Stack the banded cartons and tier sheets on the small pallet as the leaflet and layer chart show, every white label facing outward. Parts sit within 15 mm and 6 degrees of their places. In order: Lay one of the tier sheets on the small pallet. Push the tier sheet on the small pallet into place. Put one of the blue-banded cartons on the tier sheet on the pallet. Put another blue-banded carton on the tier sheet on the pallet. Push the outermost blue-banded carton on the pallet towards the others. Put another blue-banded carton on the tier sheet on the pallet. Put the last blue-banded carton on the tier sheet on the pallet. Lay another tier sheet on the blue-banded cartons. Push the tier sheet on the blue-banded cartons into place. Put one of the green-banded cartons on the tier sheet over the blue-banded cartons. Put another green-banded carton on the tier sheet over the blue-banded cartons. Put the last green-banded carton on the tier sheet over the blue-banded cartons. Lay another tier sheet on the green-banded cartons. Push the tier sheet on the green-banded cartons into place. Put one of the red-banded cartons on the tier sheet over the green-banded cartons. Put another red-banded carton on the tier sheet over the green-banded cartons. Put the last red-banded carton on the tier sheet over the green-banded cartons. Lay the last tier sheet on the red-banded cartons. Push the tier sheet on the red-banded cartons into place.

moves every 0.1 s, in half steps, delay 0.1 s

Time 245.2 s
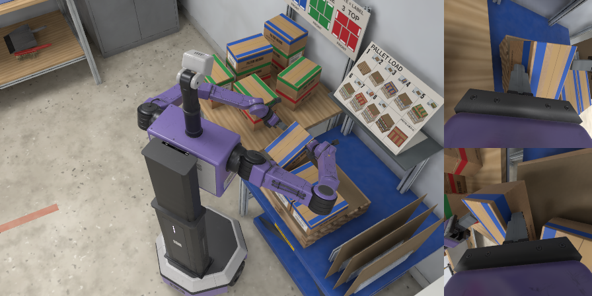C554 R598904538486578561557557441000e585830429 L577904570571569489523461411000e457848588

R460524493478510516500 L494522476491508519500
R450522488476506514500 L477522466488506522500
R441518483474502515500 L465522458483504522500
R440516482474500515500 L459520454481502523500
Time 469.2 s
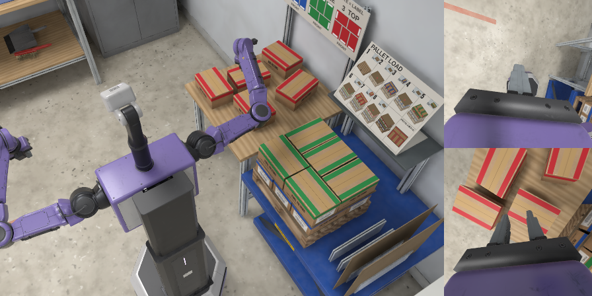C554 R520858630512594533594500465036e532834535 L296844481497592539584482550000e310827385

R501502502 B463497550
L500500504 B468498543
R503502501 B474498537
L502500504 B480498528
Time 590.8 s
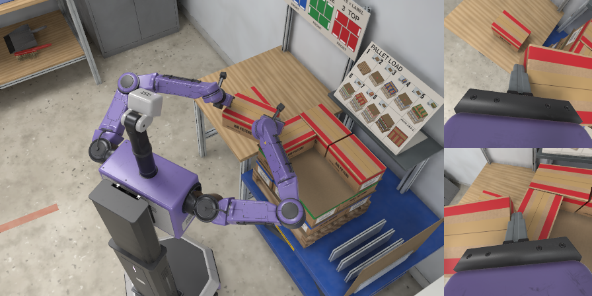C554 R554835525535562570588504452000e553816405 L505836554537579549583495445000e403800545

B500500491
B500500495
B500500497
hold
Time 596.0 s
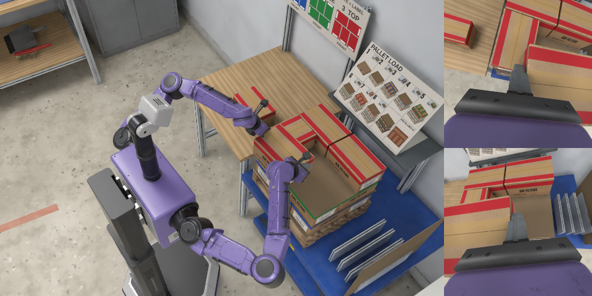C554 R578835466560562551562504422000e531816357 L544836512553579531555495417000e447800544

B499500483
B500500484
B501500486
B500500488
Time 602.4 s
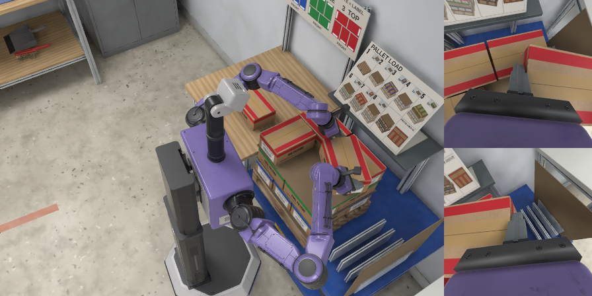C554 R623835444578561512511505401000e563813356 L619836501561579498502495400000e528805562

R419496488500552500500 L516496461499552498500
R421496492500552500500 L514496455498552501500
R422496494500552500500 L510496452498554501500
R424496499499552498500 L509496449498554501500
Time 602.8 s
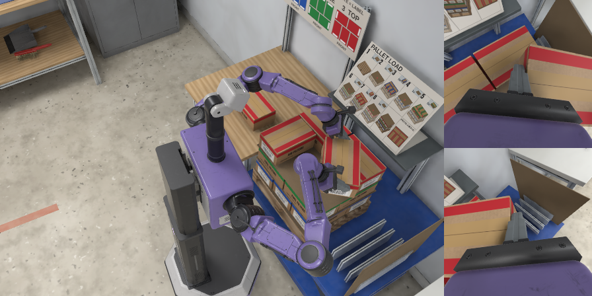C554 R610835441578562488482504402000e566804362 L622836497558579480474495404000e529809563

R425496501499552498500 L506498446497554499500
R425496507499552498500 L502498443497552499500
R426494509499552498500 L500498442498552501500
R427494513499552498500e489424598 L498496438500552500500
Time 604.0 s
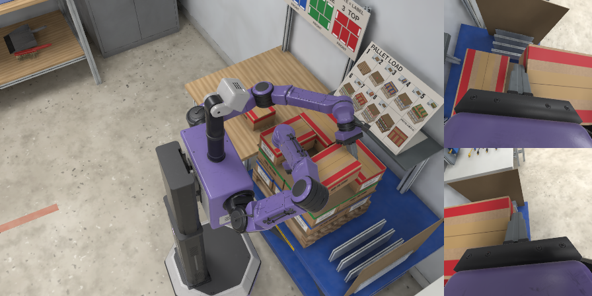C554 R577837444546561436417504444000e561773402 L625837475526578444412495452000e539816545

R502500506500504500500
L488498488
hold
R506498504501500497500
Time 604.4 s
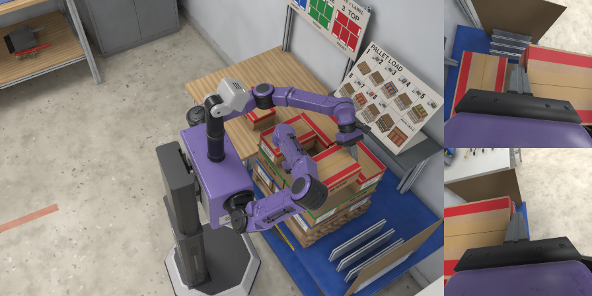C554 R577837444545561435416503446000e561773402 L625838474526578444412495453000e540816544

R508498503
hold
R508502503 L488502488
R505512502501502497500 L488512486
R504536500e514512514 L487534484
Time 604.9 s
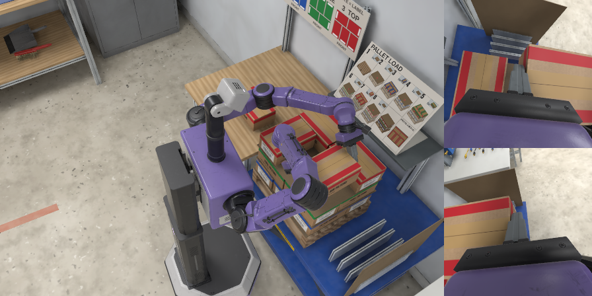C554 R577838444545561435416504445000e562773402 L625838474526578444412495453000e540817544

R504562500e531524522 L486562482501504502500
R504586500 L487586484
R506598504 L488598486
R507596506 L488596488
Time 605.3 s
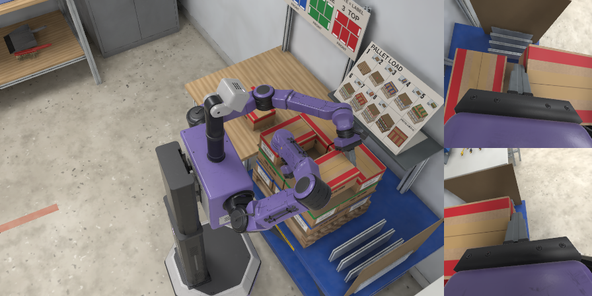C554 R576848443545561435416504446000e568779406 L625849473525579444411495454000e540823546

R507584506 L489584489
R507566506 L487568490
R506552504 L487552490
R506540504 L486540488
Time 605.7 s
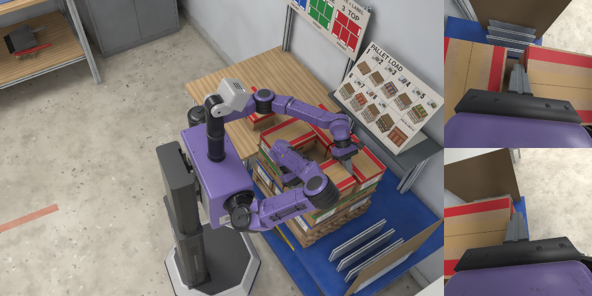C554 R576862444544561435416504446000e576787411 L625863473525579444411495454000e540830548

R507534506 L486532488
R507526506 L487524490
R507518506 L487518490
R506508504 L495510493
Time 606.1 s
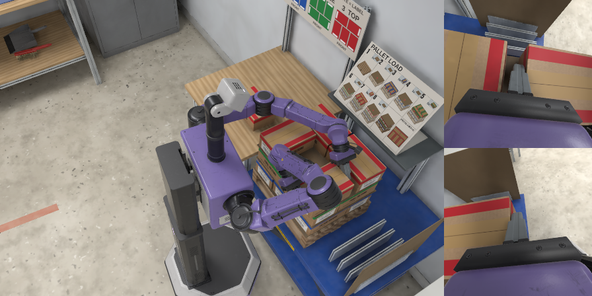C554 R576868444544561435416504446000e578790413 L625868473525579444411495454000e540832548

R500506500 L506506500
R499506498 L512498504
R499504498 L512484504
R502502499 L513462505500500500500
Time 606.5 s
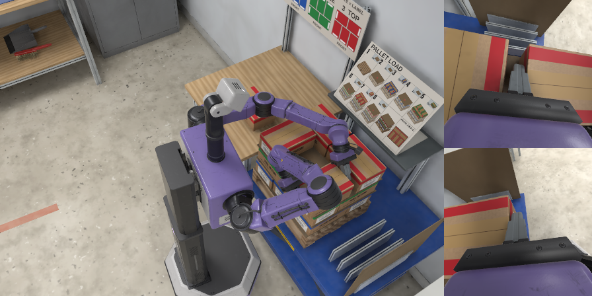C554 R576869444545561435416505446000e578791413 L626869474524579443411494454000e541832546

R505500502 L510436504
R511498506 L514430507
R520498511 L522438512
R528500516 L529456518
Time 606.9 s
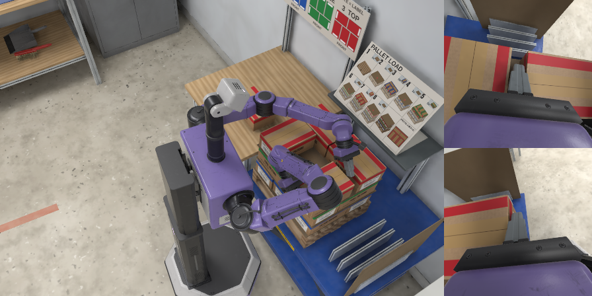C554 R577869444545561435416505446000e578791413 L628860475524579443411495454000e541827544

R532500519 L534466520
R531500517 L534474520
R526500515 L528482514
R517500510 L517488510
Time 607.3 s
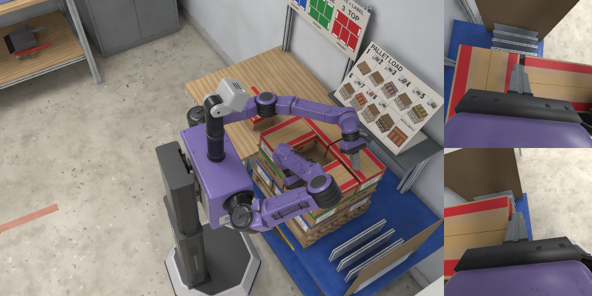C554 R582869447545561435416504446000e578791414 L634854478524579443411494455000e543823537

hold
hold
hold
hold
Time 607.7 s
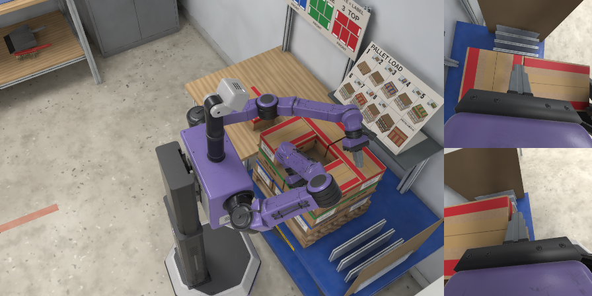C554 R583869448545561435416505446000e578791414 L635853478524579443411494455000e543823535

hold
R497500499
R495498498
R494490496
R492478497 L500500500
R492454497 L500500500
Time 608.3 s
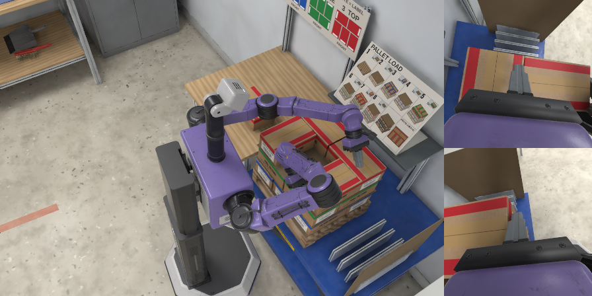C554 R583867447545561435416505446000e578790414 L635853479524579443411494454000e543823535

R491434499 L498500505
R491424510503496501500 L492500523503496501500
R490428524506490504500 L484500544503490503500
R489448546511482506500 L473498576507484506500
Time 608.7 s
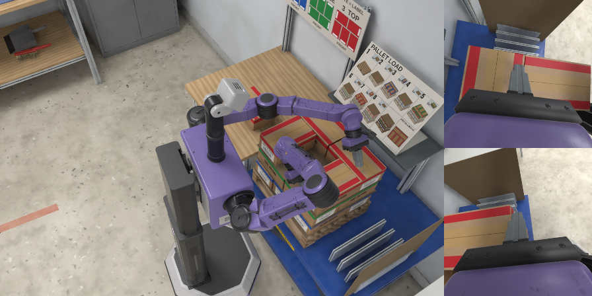C554 R581856448546563437417505444000e573783410 L634853481525579445412495453000e542823539

R490468565514476507500 L462498602508480510500
R489486578517470510500 L453498626510476513500
R488494585520468511500 L446500635511474515500
R489498589521466513500 L443500639511472515500
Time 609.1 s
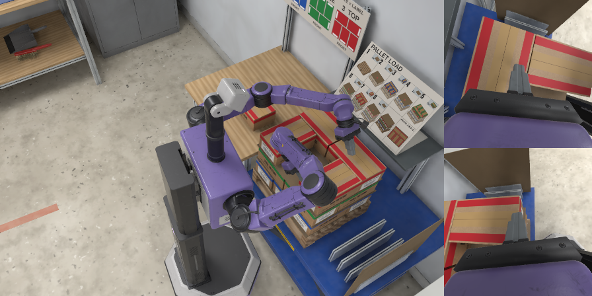C554 R580852460551570450426506433000e572783412 L628853500527584452419492441000e536821556

R488500592521466513500 L440498638511472515500
R489500593520466516500 L438496636510472518500
R489500593520464516500 L436496637510470518500
R490498595520464518500 L436496637508470520500
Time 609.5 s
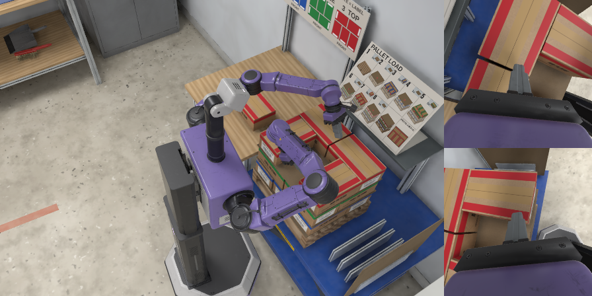C554 R578852475553579469440509421000e575787416 L618852523527588461431490428000e525819571

R492498594520464518500 L434498634508470520500
R492498590518466516500 L439496623506472519500
R494498580515470515500 L444496610505474517500
R496500562512478512500 L457496585504480514500
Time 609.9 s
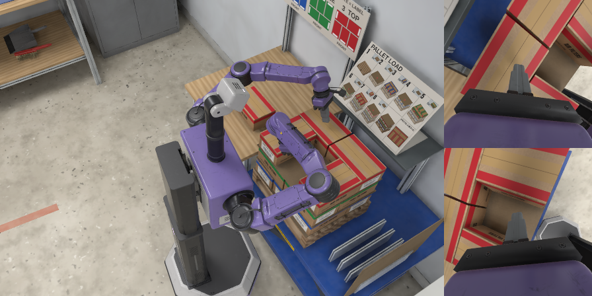C554 R576851490549586487455512411000e578791419 L608852544524592469445486418000e515816581

R498500542508484510500 L468498559504486509500
R498500522 L483498531
hold
hold
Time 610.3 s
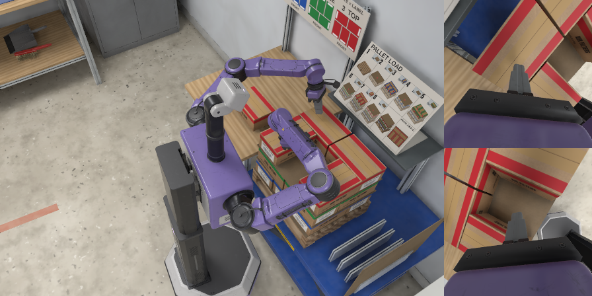C554 R576851496546589493461513409000e579793421 L604852551522593472451486414000e511815583

hold
B500500501
B503500509
R500500500 B509500524
B516501541
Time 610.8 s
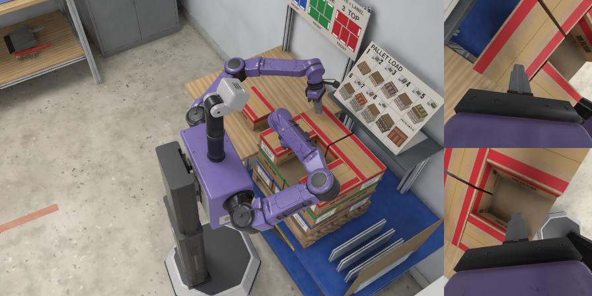C554 R576851497546589494462514409000e579793422 L603852552522593472451486414000e510815583

R503502507 L500502506 B521501556
R501502508 B525501566
L498500505 B527502572
B528502573
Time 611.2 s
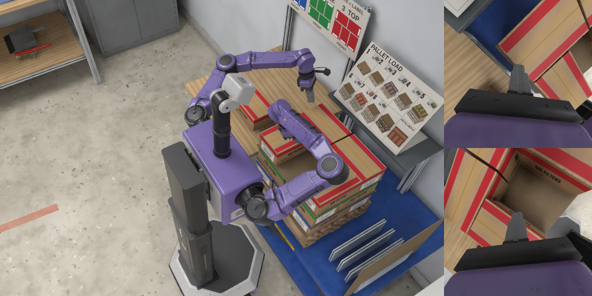C554 R577851514546589501475514404000e591794440 L596852573526593475464486408000e499815590

B526502568
B522501558
B517501546
L500498496 B511500529
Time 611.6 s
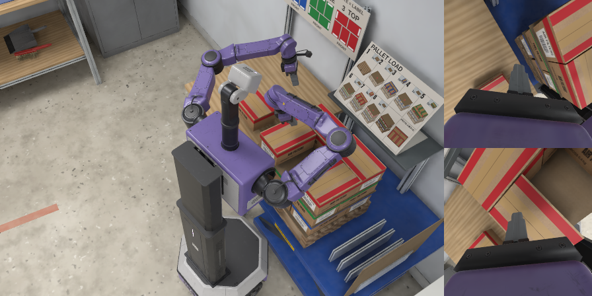C554 R574851539545589510496513401000e603793472 L580852601530593481484485402000e480815597

R500498496 B505500513
R502498495 L503498492
Le507508501
R501500497
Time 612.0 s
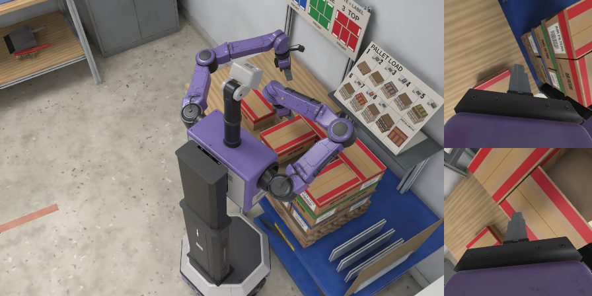C554 R572851543545589512499514401000e604793475 L577852605531593482488485402000e479815598

hold
hold
hold
hold
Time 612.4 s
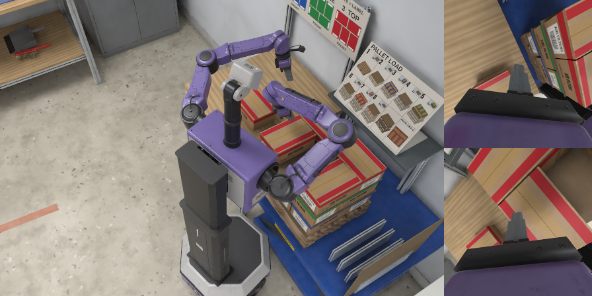C554 R573851543545589512499514401000e604794475 L577852605531593482488485402000e479816598

R496500506501496502500 L490498506501498502500
R492500518502492506500 L477500518500494504500
R484498539502486510500 L453500539499486507500
R476498558502478516500 L432498556496480512500
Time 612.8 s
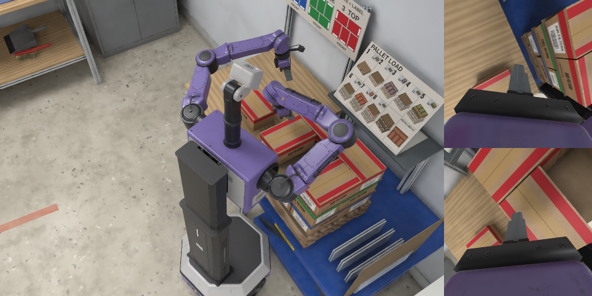C554 R572851545543589514502514401000e604795476 L575852606530594483490485402000e477816598

R470498578503472523500 L410498574495472515500
R464498591504466526500 L395498585492468518500
R462500600503464527500 L386498591493466520500
R460500606502462530500 L382498592491466521500
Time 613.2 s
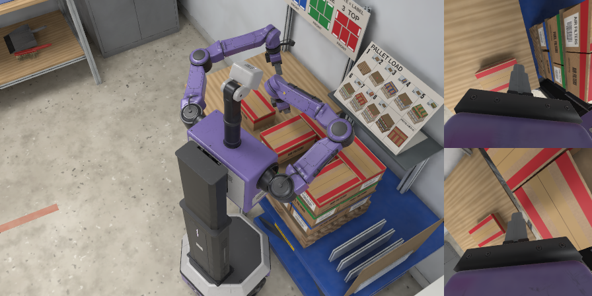C554 R567851557529593520515517403000e603800482 L560851618525596485507482402000e468815599

R458498608500460530500 L382498590489466520500
R457498611500460530500 L382498590489464520500
R458500613499462529500 L384500585489464520500
R457506611498464527500 L389506581488464518500
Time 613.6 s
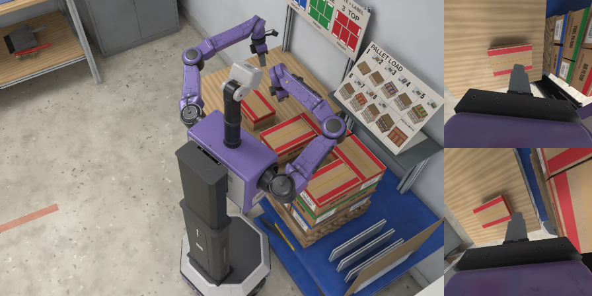C554 R560851575508597524533520408000e597807492 L541851634518597483528478407000e461813599

R464524595497470523500 L405524568489470515500
R471544575497476519500 L424544556492476512500
R481572549499484513500 L452572535495486509500
R492594527 L475594517498492505500
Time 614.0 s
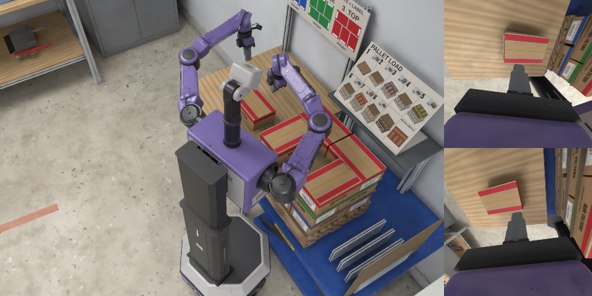C554 R555854589493598521545522413000e589812500 L526854644513597480544476414000e459814599

R498612512 L492610506
R499620503 L498618501
R500622500 L500620500
R500620500 L498620501e493552503
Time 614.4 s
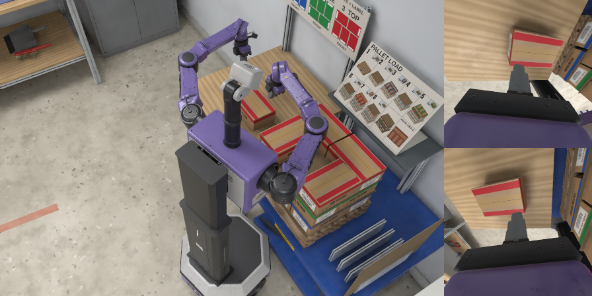C554 R554873593489597521547524415000e589824503 L523874646511597479548476415000e456822600

R500612500 L499612498
R500598500 L500598500
R499576498 L500574500
R501552497 L500550500
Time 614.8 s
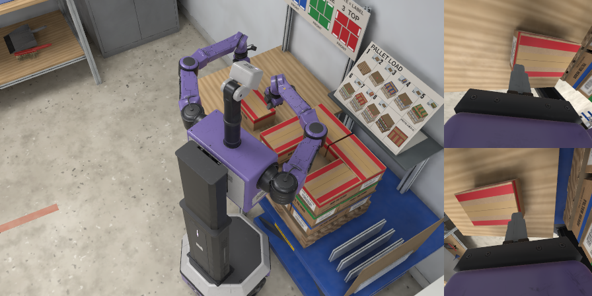C554 R554892593489597521547524415000e589833503 L523892646511597479548476415000e457829600

R501528497 L499526498
hold
hold
L500500500
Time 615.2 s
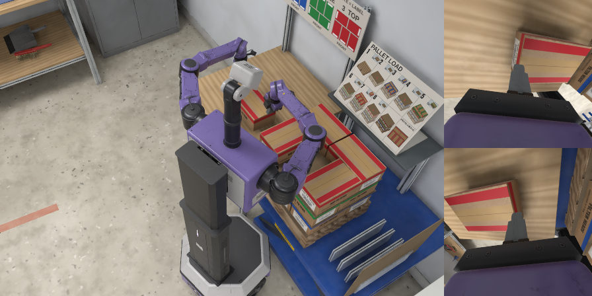C554 R554897593489597521547524415000e589835503 L523897646512597479548476415000e457831600

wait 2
Re500492500
Re499472503
Re496460506
Re492450506 Le498498501
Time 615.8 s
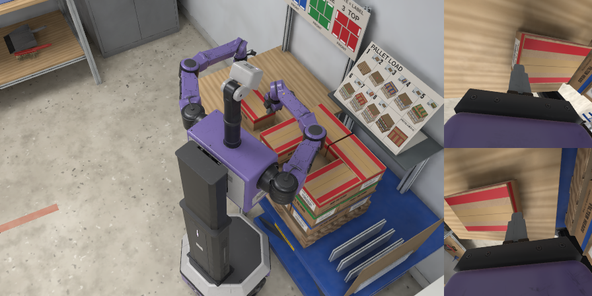C554 R554897593489597521547524415000e589832503 L523897646512597480548476415000e457831600

Re489448505
Re487454505
hold
hold
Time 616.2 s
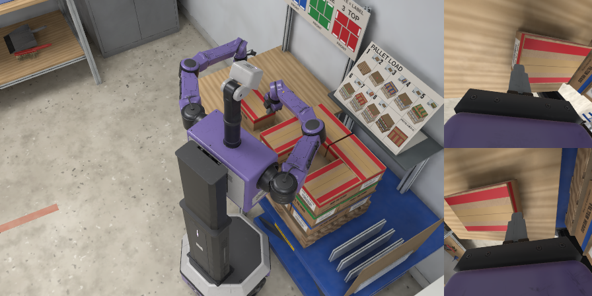C554 R554897593489597521547524415000e587825504 L523897646512597479548476415000e457830600

hold
hold
R498510501500498500500 L497510499
R494522500 L495524498
R492548501 L493548499500498500500
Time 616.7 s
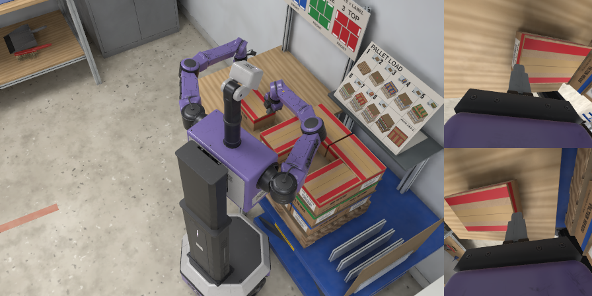C554 R554897593489597521548524415000e587825504 L523897646512597480548476415000e457831600

R490566502501498502500 L492566497
R491576504 L496574495
R494570507 L501570493
R495550509 L503550492
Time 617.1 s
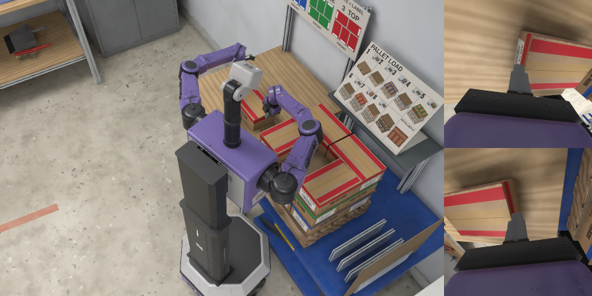C554 R552908593488597521548524416000e584832506 L522908646512597479548476416000e457835600

R495530509 L504530490
R493514514 L508512484
R490504517 L512504478
R491500515 L511500480
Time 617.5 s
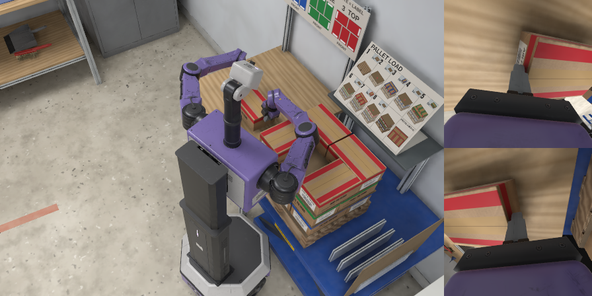C554 R551913595488597521548524416000e581835507 L523913644512597480548477416000e457836600

hold
hold
hold
hold
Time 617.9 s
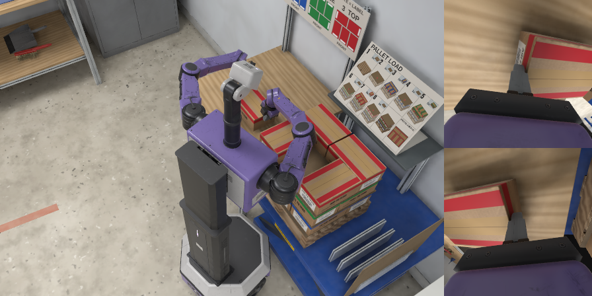C554 R551913596488597520548523415000e580836508 L523913644511598482549479416000e457836600

R494494507 L510494487
R494484507 L510484487
R494464507 L510464487
R494444507 L508444488
R494424507 L507424486
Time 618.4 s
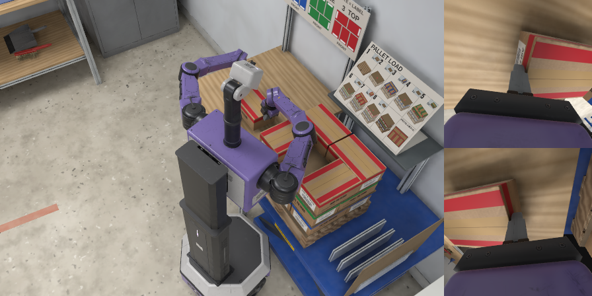C554 R551911596489597519548522415000e580833507 L523911644511598482549479416000e456834600

R492412508 L508414488
R492404508 L508406488
R492402506 L510404487
R493400505 L510402487
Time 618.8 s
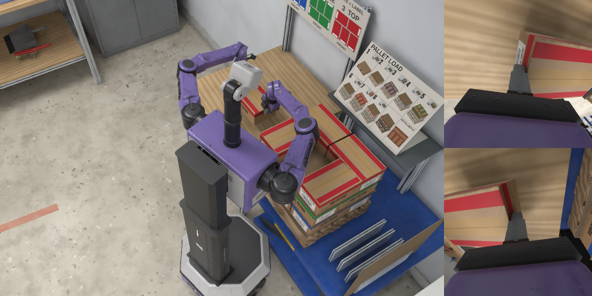C554 R551897596489597520548522415000e582825506 L523897644511598482549479416000e454829600

R493402505 L510402487
R492402506 L508402488
R492402506 L508404488e499478498
R492400506 L508404488e501478497
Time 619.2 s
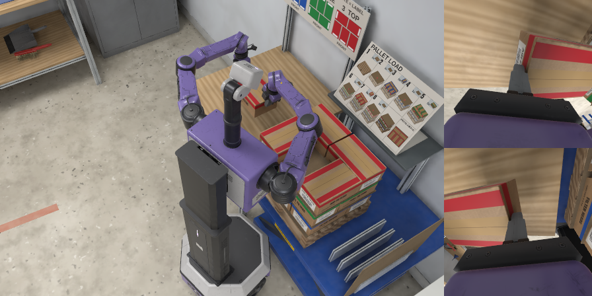C554 R551882596489597520548522415000e582817505 L523881644511598482549479416000e453824600

R493400505 L508404488e506472498
R493402505 L508402488
R493402505 L508402488
R493402505 L508402488
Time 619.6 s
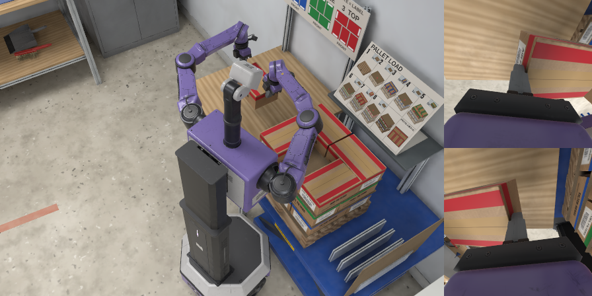C554 R551866596489597520548522415000e580810504 L523866644511598481549479416000e454819599

R492402506 L508402488
R492402506 L508402488
R493404505 L508402488
R497408499503498503500 L510406483
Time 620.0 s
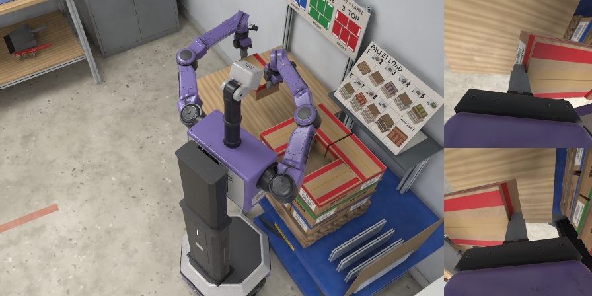C554 R551851596489597520548522415000e576804504 L523851644511598481549479416000e457812598

R501416491 L514414472496500495500
R513432475503494503500 L523430456497496497500
R527450461503492503500 L530448436497494497500
R541470442502490504500 L540466414497492497500
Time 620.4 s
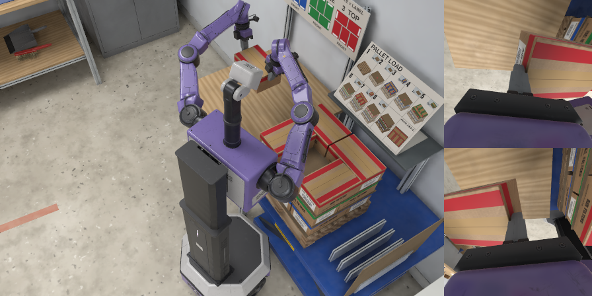C554 R553838593489597520550522416000e577798500 L524838641511598482550479416000e458807596

R552484426502488504500e589470433 L546480398496490495500
R555492419502486504500 L552488390496488495500
R558494415503486503500 L552492385494488496500
R555496414502486504500 L549494384494488496500
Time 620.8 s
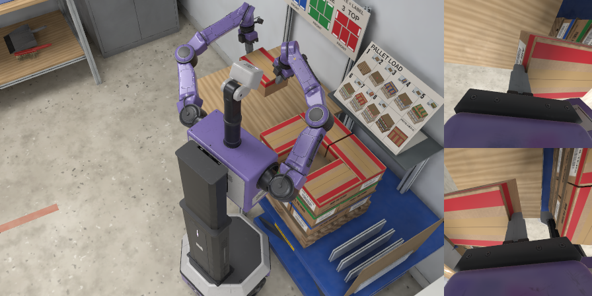C554 R561835583488597519554522419000e588794492 L530836629512598482555479419000e455807596

R558496415502486504500 L549496384494488496500e498518505
R556496416502486504500 L549496384497488497500e504514505
R556496416502486504500 L550496386497488497500e511514506
R554496417502486504500 L550496386497488497500
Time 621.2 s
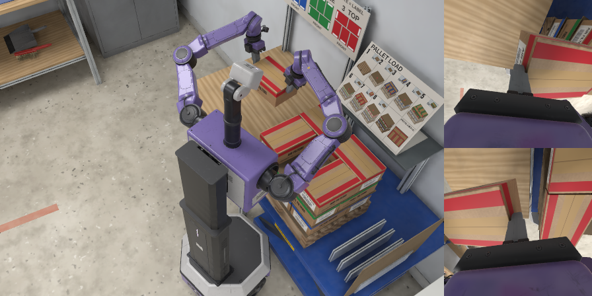C554 R573835567487597518561523424000e604793474 L538836610514598483562478424000e454810597

R554496417502486504500 L548496387496490495500
R549498425502486504500 L545496395496490495500
R542498435502488504500 L540496408497492497500
R530498453502490504500 L531498429497494497500
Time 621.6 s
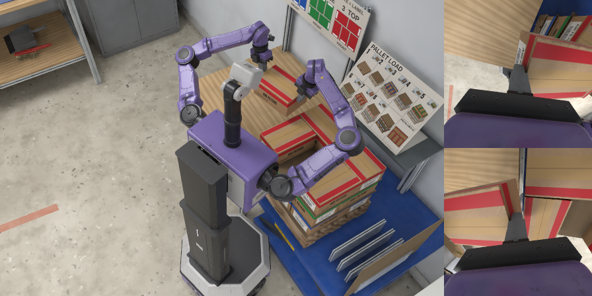C554 R582835553485597517566523428000e611794461 L545835593515598484567478429000e458810598

R517496469 L524498449497496497500
R505496485 L515498468
hold
hold
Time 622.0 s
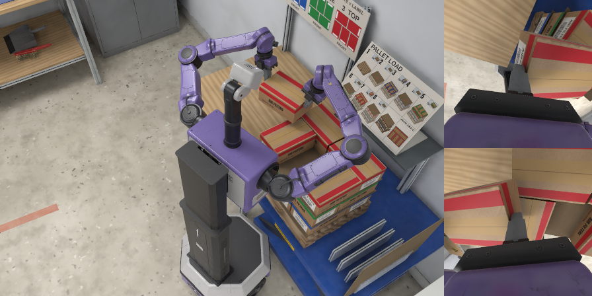C554 R587835547484597516568523430000e613794456 L548835586515598484569478431000e460810598

hold
hold
B496500500
B484500500
